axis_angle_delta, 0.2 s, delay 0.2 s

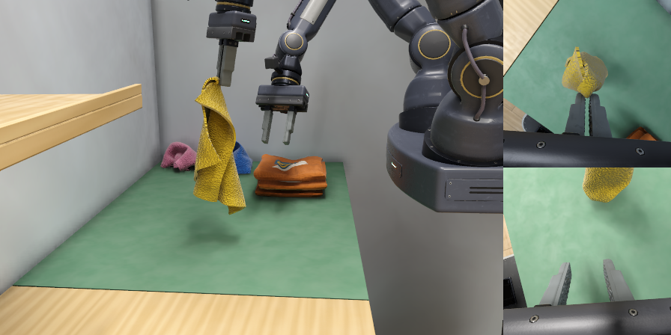R 421 -67 958, 13 49 -86, 96 -26 0, 39. L 505 112 1105, 15 9 -98, 57 -82 1, 5. Base. Camera 332 1102 1192, 12 -96 -25, -99 -12 -2

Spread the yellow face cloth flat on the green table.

right position: 1.0 2.0 0.4; rotation: 0.46 -0.09 0.88 5.4; gripper: 4.2
left position: 0.6 0.4 -0.5; rotation: 0.00 0.01 1.00 15.4; gripper: 0.7
base: 0.0 0.0 0.0
